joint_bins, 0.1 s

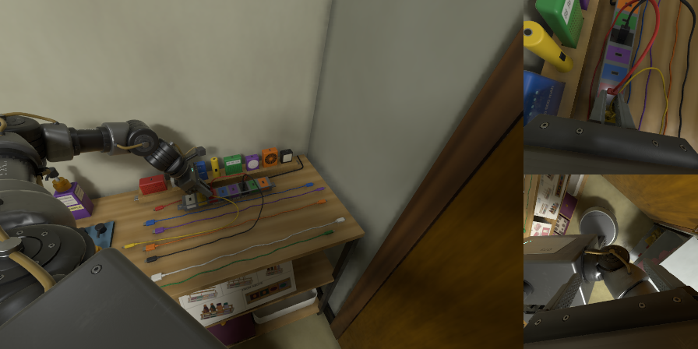R joints 24 146 48 129 -70 96 156, 137 -265 548, -12 8 -99, 18 -98 -10, 110. L joints 72 82 -93 99 -42 6 68, 477 516 49, 39 -30 -87, -61 -80 0, 16. Torso joints 706. Base. Head 34 42. Camera 120 48 628, 62 42 -67, 56 -83 0

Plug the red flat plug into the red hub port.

128 128 128 128 128 128 128 255 128 128 128 128 128 128 128 0 128 128 128 128 128 128
